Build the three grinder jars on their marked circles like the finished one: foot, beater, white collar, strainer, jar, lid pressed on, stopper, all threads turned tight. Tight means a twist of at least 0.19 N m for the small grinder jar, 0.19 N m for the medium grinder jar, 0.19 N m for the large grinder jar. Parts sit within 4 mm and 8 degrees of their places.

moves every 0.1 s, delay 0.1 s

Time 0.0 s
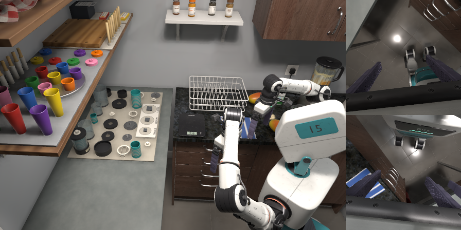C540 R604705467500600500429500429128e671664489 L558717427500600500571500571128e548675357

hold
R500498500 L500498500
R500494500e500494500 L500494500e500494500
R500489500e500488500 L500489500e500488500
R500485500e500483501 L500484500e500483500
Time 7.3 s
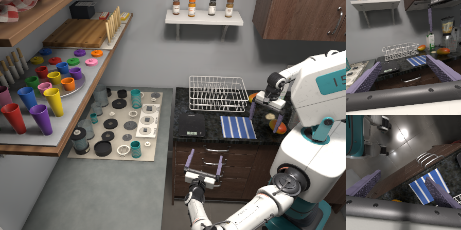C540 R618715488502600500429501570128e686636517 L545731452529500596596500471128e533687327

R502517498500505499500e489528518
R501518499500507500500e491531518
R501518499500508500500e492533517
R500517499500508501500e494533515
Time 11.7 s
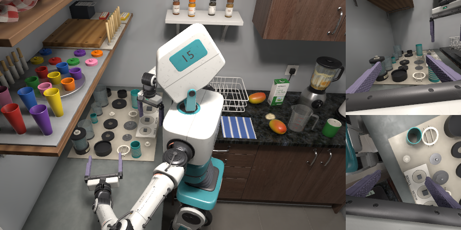C540 R470730513500600500415501553128e506666579 L419731447483500599599500517128e468687330

B510500500
hold
hold
B493500500
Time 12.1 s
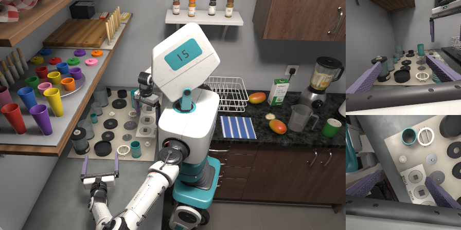C540 R467730514500600500415500553128e501666580 L417731448483500599599500517128e463687332

B490500500
hold
hold
hold
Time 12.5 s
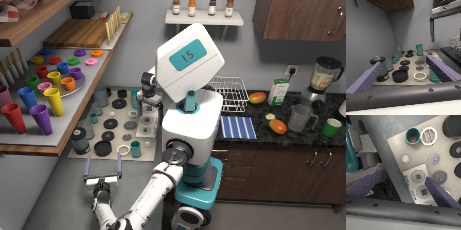C540 R470730512500600500415500553128e504666580 L420730447483500599599501517128e466687331

hold
hold
hold
hold
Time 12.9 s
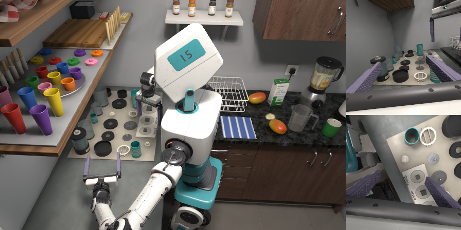C540 R469730513500600500415500553128e504666580 L419731447483500599599500517128e465687331

hold
hold
hold
hold
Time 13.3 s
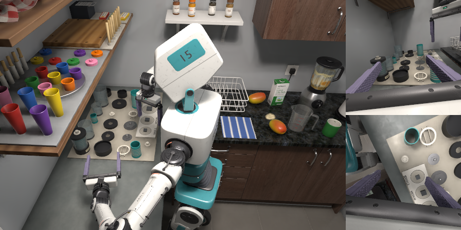C540 R469730513500600500415500553128e504666580 L419731448483500599599500517128e465687331

hold
hold
hold
hold
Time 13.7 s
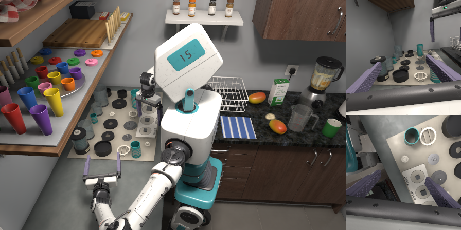C540 R469730513500600500415500553128e504666580 L419731448483500599599500517128e465687331

B499500500
B496500500
B495500500
B495500500
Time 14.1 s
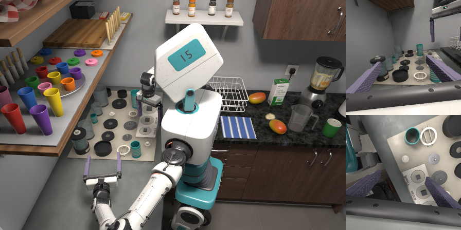C540 R470730512500600500415500553128e505666579 L420731447483500599599500517128e466687330

R498501500500500500488 B501500500
R489505498500502500500
R476510495500504500500
R466514491500506500500
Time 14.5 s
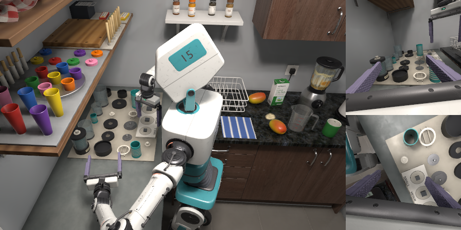C540 R467732512500600500417501555128e504666579 L420731447483500599599500517128e466687330

R460516489500507501500
R455518490500507501500
R454519490500508501500
R454519489500508501500
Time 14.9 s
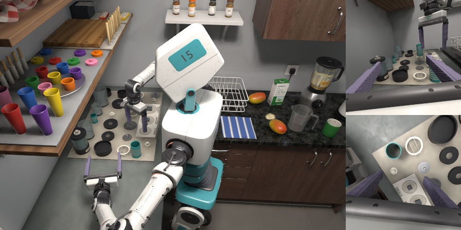C540 R449739507501600500423501564116e491669571 L420731447483500599599500517128e466687330

R454519489500508501500
R454519489500508501500e475508473
R454519489500507501500e476507470
R454519490500507502500e477512469
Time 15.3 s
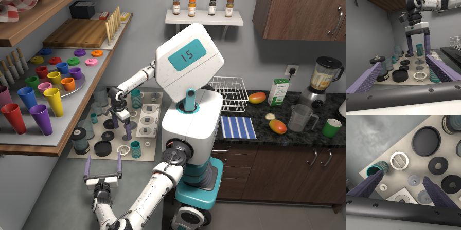C540 R429748502501600500431501573116e479674559 L420731447483500599599500517128e466687330

R455520490500508502500e479515468
R457520490500508501500
R460520490500507501500
R468519492501505502500
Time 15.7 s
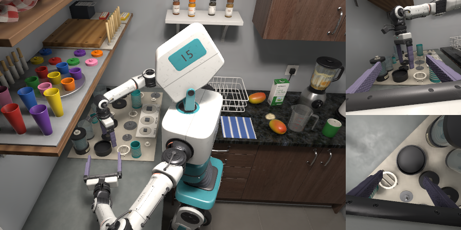C540 R410757497501600500441501580116e470680544 L420731447483500599599500517128e466687330

R477517495501504502500
R487510498
hold
hold
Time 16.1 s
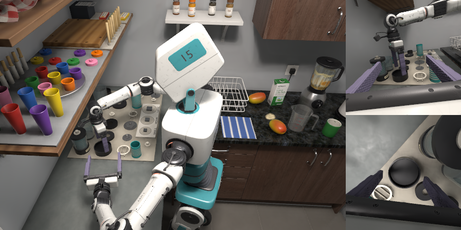C540 R401763495500600500444500583116e466685532 L420731447483500599599500517128e466687330

hold
R497508500499499500500
R496517500499498500500
R498519500
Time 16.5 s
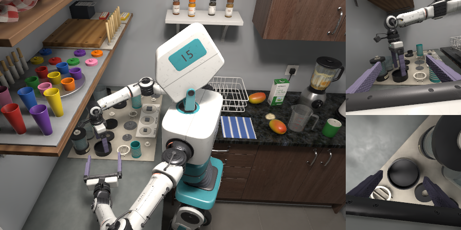C540 R401765495500600500444500583116e466686532 L420731447483500599599500517128e466687330

R499518500
R500514500
R500510500500500500478
R500505501500501500500
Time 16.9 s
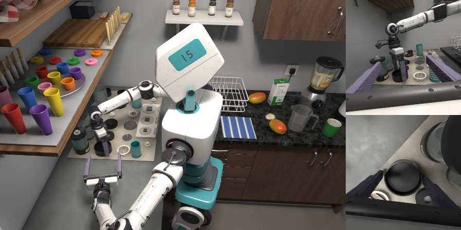C540 R400772495500600499443501582116e465690530 L420731447483500599599500517128e466687330

R500501500500502500500
R500500500
hold
hold
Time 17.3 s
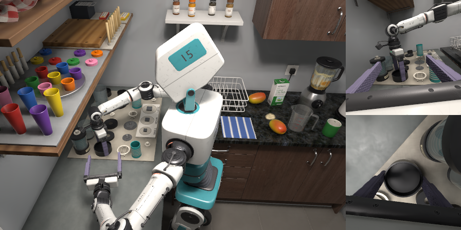C540 R400773495500600499444501583099e465691530 L420731447483500599599500517128e466687330

hold
R500500500500500500494
hold
hold
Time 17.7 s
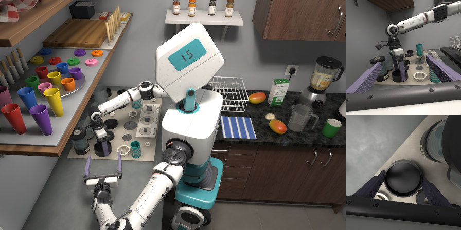C540 R400773495500600499444501583099e465691530 L420731447483500599599500517128e466687330

R502488504500502500500
R506476509500503500500
R514471520498505499500
R521473531497508498500
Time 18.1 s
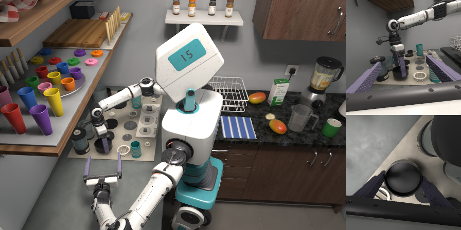C540 R402766498500600499447501585099e466688533 L420731447483500599599500517128e466687330

R525476537496510497500
R526479539496510497500
R527482539496510497500
R527484540496510497500
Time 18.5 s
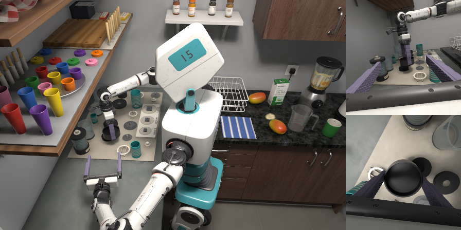C540 R413756515502600493461507592099e475682554 L420731447483500599599500517128e466687330

R527485540496510498500
R527485540496510498500
R527486541496510498500
R526487541496510498500
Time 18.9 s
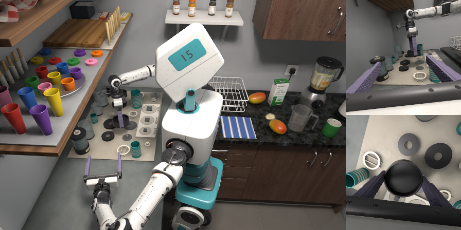C540 R425750533503599486476514596099e489680571 L420731447483500599599500517128e466687330

R526488540496510498500e536495523
R527488540496510499500
R527488541496510499500
R526487541496510499500
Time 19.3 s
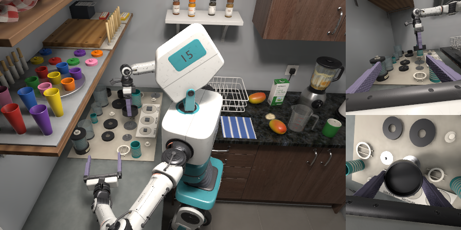C540 R436744551502598480491520598099e506678582 L420731447483500599599500517128e466687330

R526488540496510499500
R526488540496510499500
R526487541496510499500
R525487541496510500500
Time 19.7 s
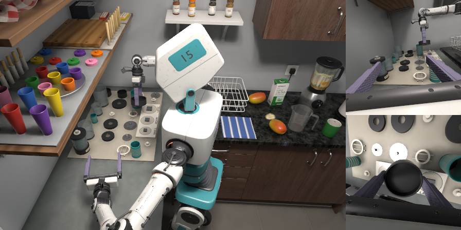C540 R448739570499596473507527596099e521679588 L420731447483500599599500517128e466687330

R524488540496510500500
R523489537497509500500
R520491530498507500500
R514493522498505500500
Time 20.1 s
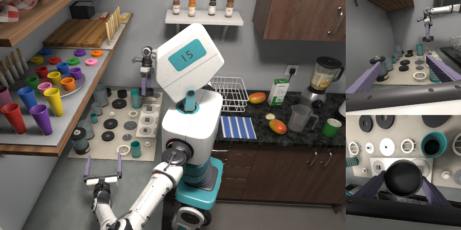C540 R458734587495594468520533592099e533679590 L420731447483500599599500517128e466687330

R507496512499503500500
hold
hold
hold
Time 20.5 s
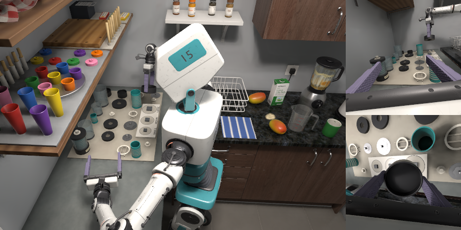C540 R461732591493594467524534591099e536680590 L420731447483500599599500517128e466687330

R499506496503507499500
R498512494506513499500
R498518495507515498500
R499522498506516497500e508501500
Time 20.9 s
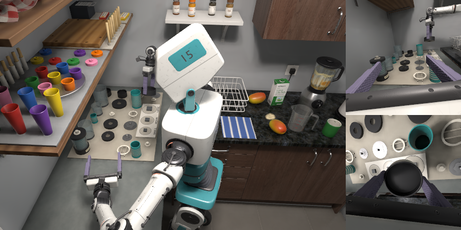C540 R460736590491596474536528589099e539680591 L420731447483500599599500517128e466687330

R500524500506516497500e505501500
R500524501506515497500e504502500
R500524501506515497500
R500524501506516496500
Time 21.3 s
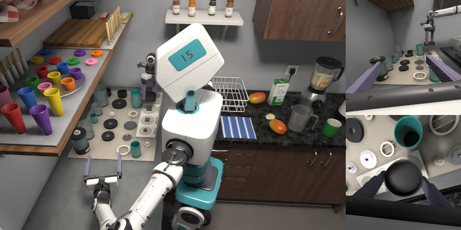C540 R460747590491598485558517580099e541681591 L420731447483500599599500517128e466687330

R501524501506516495500
R501524501506515495500
R501524502505515495500
R502523501504514495500
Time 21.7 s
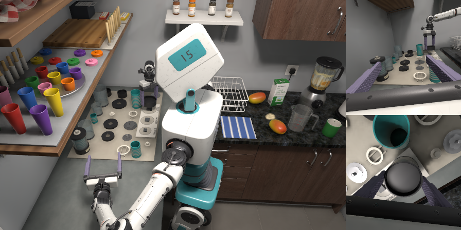C540 R461758590496600496576506564099e539683591 L420731447483500599599500517128e466687330

R501516501503509497500
R500509500
hold
hold
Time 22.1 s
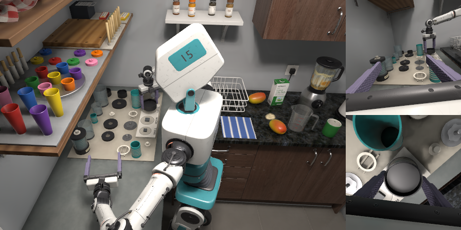C540 R461764590499600500583500556099e535684591 L420731447483500599599500517128e466687330

hold
R499503501
R498507501
R498509501
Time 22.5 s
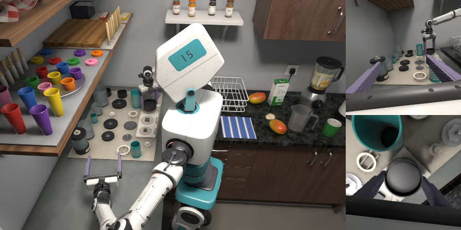C540 R460765591499600500583501556099e535684590 L420731447483500599599500517128e466687330

R499509500
R500508499
R500506500
R500503500
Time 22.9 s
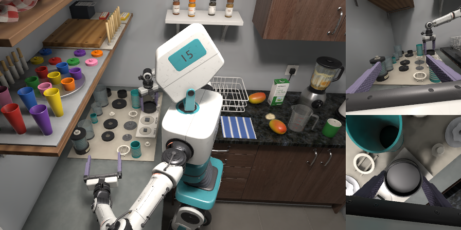C540 R460769591499600500583501556099e534685590 L420731447483500599599500517128e466687330

hold
hold
R500501500500499500510
R500500500500499500509
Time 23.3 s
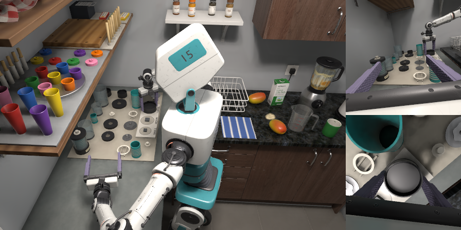C540 R460770591499600500583501556099e534685590 L420731447483500599599500517128e466687330

R500500500500500500500
hold
hold
hold
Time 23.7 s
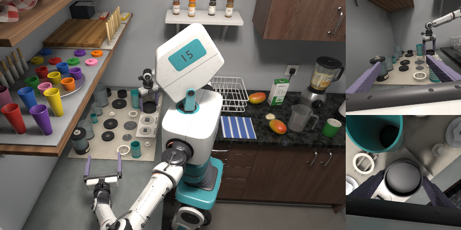C540 R460770591499600500583501556108e534686590 L420731447483500599599500517128e466687330

hold
hold
R500487500
R500473500
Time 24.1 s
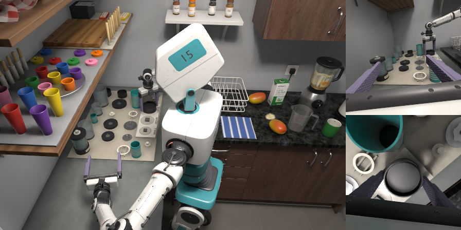C540 R460769591500600500583500556108e534685590 L420731447483500599599500517128e466687330

R500462500
R500456500e503486499
R500454500
R500456500
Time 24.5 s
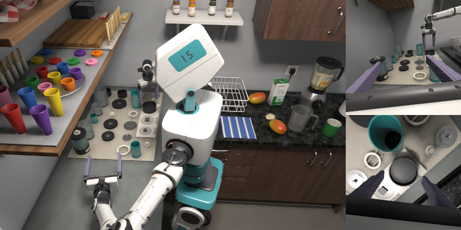C540 R460751591499600500583501556108e536681590 L420731447483500599599500517128e467688330

R500464500
R500474500
R500487500
R500497500
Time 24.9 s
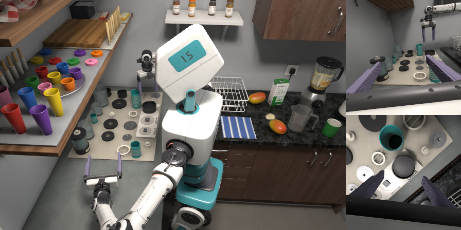C540 R460737591499600500583501556108e536678590 L420731447483500599599500517128e467688330

R500500500
hold
B500500501
B501500510
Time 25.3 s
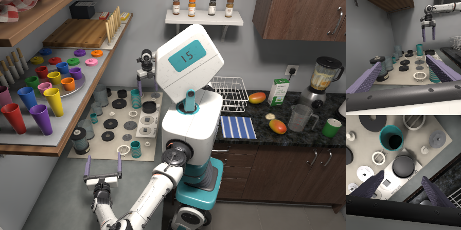C540 R460737591499600500583501556108e535677590 L420731447483500599599500517128e467688330

B504500526
R499500499 B508500542
R498500499 L499501498 B511501554
R498500499 B512501561
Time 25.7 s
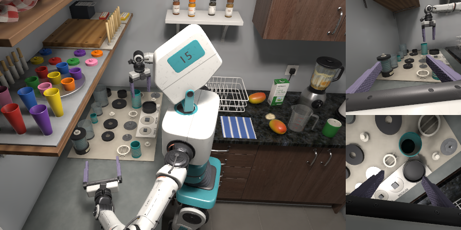C540 R445737584499600500577501564108e524677590 L419731437474500597597500526128e474688326

R499500499 B511500560
B509500552
B507501539
R501500501 L500499501 B504500522
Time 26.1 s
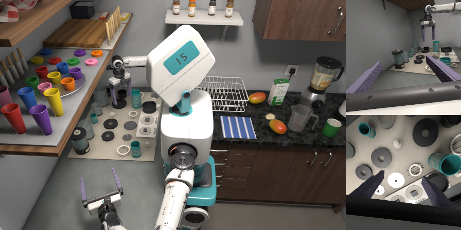C540 R419737567500600500565500576108e494677587 L419731418458500591591500542128e493688318

R501500501
R502500502 L500499502
hold
hold
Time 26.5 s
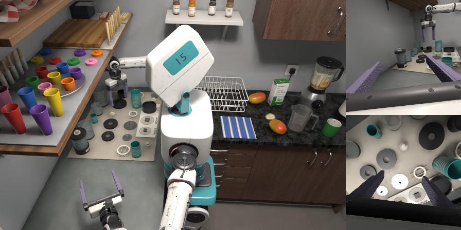C540 R416737565500600500563500578108e488677586 L419731416456500590590500544128e497688317

hold
hold
hold
R490494510502500502506
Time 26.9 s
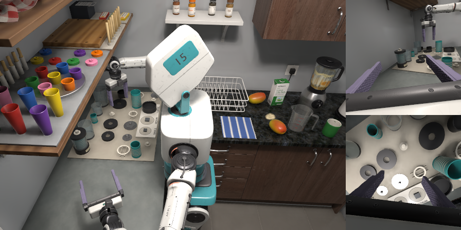C540 R416737565499600500563501578108e488677586 L419731416456500590590500544128e497688317

R480488521504500505500
R470490530506500507500
R463494538508500509500
R459497541509500510500
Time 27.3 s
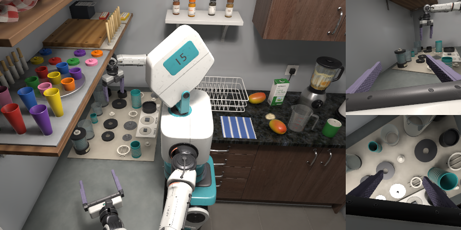C540 R406733575491599506563501578114e485676585 L419731416456500590590500544128e497688317

R459499542509500510500
R459500542509500510500
R459501543509500510500
R460502542509500510500
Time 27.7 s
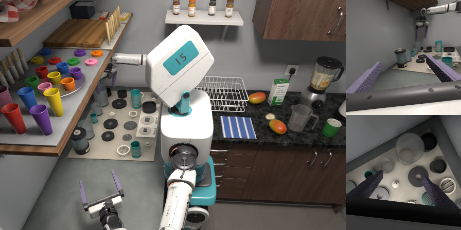C540 R387732593477596518563500578114e478676581 L419731416456500590590500544128e497688317

R462503539508500510500
R469506531507500509500
R478508522506500506500
R489505512
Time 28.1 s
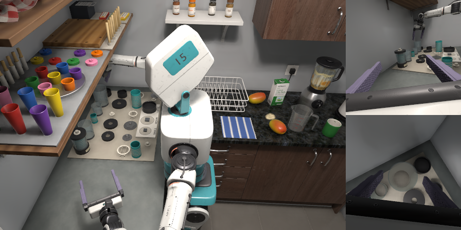C540 R372734608466590528563500578114e470678576 L419731416455500590590500545128e497688317

R496502504501500502500
hold
R500500500
R500502500
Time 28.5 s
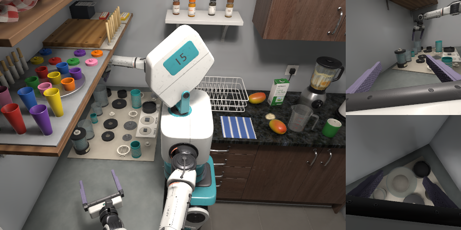C540 R370735610464588529563500578114e469679575 L419731416456500590590500544128e497688317

R498510499501499500500
R497519499501498500500
R498523499e500506500
R500521500e499503500
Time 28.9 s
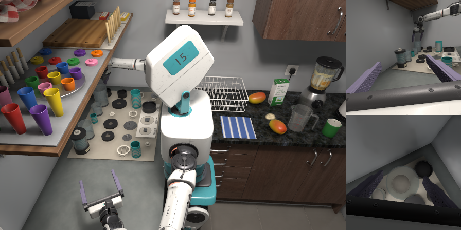C540 R370741610463588530562500579114e468681575 L419731416456500590590500544128e497688317

R500516500e500504500
R500510500500500500479
R500505500500501500500
R500502500500502500500
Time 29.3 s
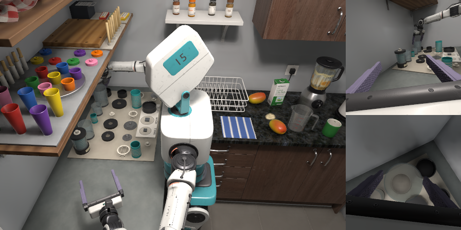C540 R370747610463588530562499579114e468683575 L419731416456500590590500544128e497688317

hold
hold
hold
hold
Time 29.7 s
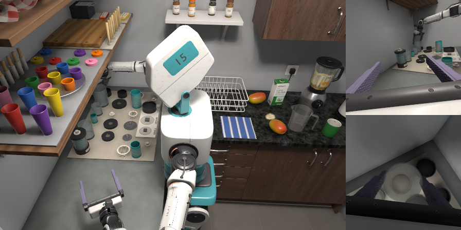C540 R370747610464588530563500578097e468683575 L419731416456500590590500544128e497688317

hold
R503489498499500500500
R509478496499500499500
R524476491498499498500
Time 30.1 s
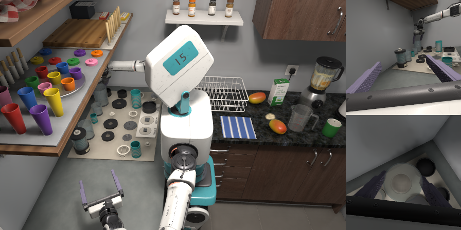C540 R371745609464588530563500578097e469682576 L418731416456500590590500544128e497688317

R538481484497498496500
R545487480496497495500
R546491476495497495500
R540493468496498495500
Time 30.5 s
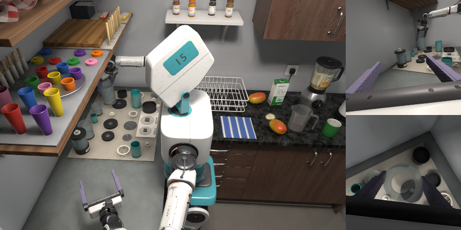C540 R387737602468591525560500580097e482679584 L419731416456500590590500544128e497688317

R533493461497498495500
R524494455497498496500
R515494450497499496500
R508495448497499497500
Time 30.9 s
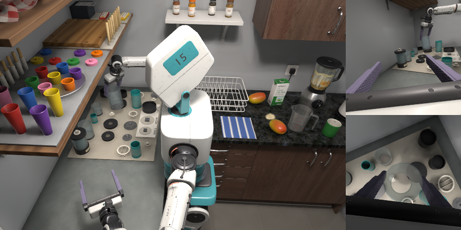C540 R401734585472594520558499581097e492679588 L419731416456500590590500544128e497688317

R503496447498499498500e485491494
R501498447499499498500
R500499448
R500502449500500500500
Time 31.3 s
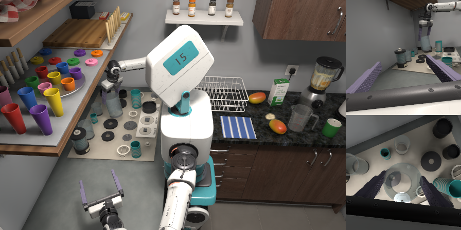C540 R402733561475595518557499582097e486676585 L419731416456500590590500544128e497688317

R499503449500501501500
R498504449501501502500
R497505449501501503500e471493481
R497506449501501503500e469493477
